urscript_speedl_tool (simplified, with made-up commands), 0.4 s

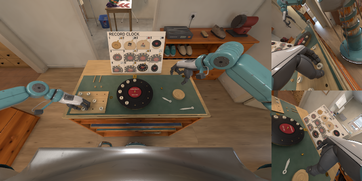R 233 375 351, 0 100 1, -51 -1 86, 47, tips 15 5 124, 15 89 124, 6 43 74. L -325 518 231, 0 100 0, -99 0 -14, 30, tips 15 -23 125, 24 -68 125, 6 -68 125. Base. Head 0 55. Camera 552, 0 82 57, 100 0 0

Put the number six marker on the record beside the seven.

right: speedl(in_tool([0.000, 0.000, 0.000, 0.00, 0.00, 0.00]), a=5)
right: rq_move(131)
right: set_thumb([0.000, 0.000, 0.000])
right: set_index([0.000, 0.000, 0.000])
right: set_middle([0.000, 0.000, 0.000])
left: speedl(in_tool([0.000, 0.000, 0.000, 0.00, 0.00, 0.00]), a=5)
left: rq_move(218)
left: set_thumb([0.000, -0.014, 0.001])
left: set_index([0.000, 0.016, 0.000])
left: set_middle([0.000, 0.016, 0.000])
set_base([0.000, 0.000, 0.000])
set_head([0.00, 0.00])
